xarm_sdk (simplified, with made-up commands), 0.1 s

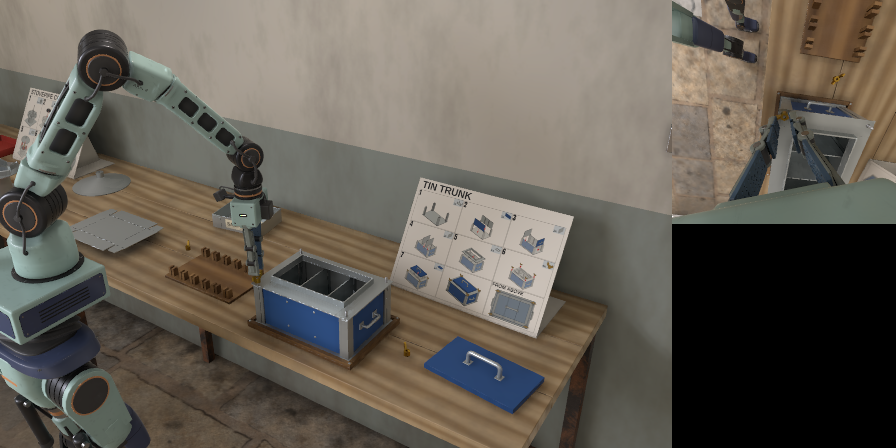R 376 -289 176, 0 -1 -100, 92 40 0, 20. Base. Camera -611 -1253 972, 72 53 -45, 58 -81 -3
arm.set_servo_cartesian([375.9, -288.5, 176.2, -179.8, 0.4, 113.7])
arm.set_gripper_position(123)
base.move(0.0, 0.0, 0.0)

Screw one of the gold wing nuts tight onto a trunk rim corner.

arm.set_servo_cartesian([375.7, -288.8, 176.2, -179.8, 0.4, 139.7])
base.move(0.1, 0.0, 0.0)
